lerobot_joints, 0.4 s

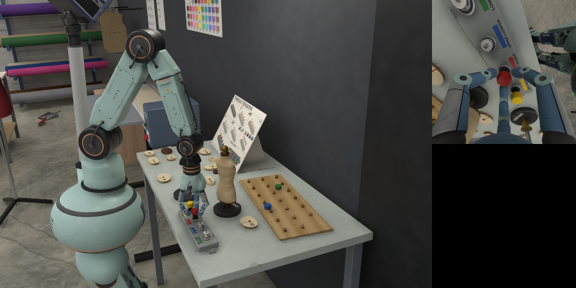R joints 34 23 139 7 15 -162, 265 -182 62, 0 -1 -100, -53 85 0, 31, tips 0 -23 146, 21 12 147, -21 12 147. Torso joints 321. Base. Camera -75 -1384 782, 32 88 -35, 93 -35 -5
{"j1.pos": 33.6, "j2.pos": 23.2, "j3.pos": 138.7, "j4.pos": 6.9, "j5.pos": 15.0, "j6.pos": -162.3, "grip.pos": 22, "thumb_x.pos": 0.0, "thumb_y.pos": -23.1, "thumb_z.pos": 146.2, "index_x.pos": 20.9, "index_y.pos": 11.9, "index_z.pos": 146.9, "middle_x.pos": -20.8, "middle_y.pos": 11.6, "middle_z.pos": 146.8, "t1.pos": 321.5, "forward.pos": 0.0, "left.pos": 0.0, "turn_left.pos": 0.0}

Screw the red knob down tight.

{"j1.pos": 33.6, "j2.pos": 23.2, "j3.pos": 138.7, "j4.pos": 6.9, "j5.pos": 15.0, "j6.pos": -161.8, "grip.pos": 15, "thumb_x.pos": 0.0, "thumb_y.pos": -19.2, "thumb_z.pos": 147.2, "index_x.pos": 15.9, "index_y.pos": 8.9, "index_z.pos": 146.9, "middle_x.pos": -15.8, "middle_y.pos": 9.6, "middle_z.pos": 146.8, "t1.pos": 321.5, "forward.pos": 0.1, "left.pos": 0.0, "turn_left.pos": 0.0}
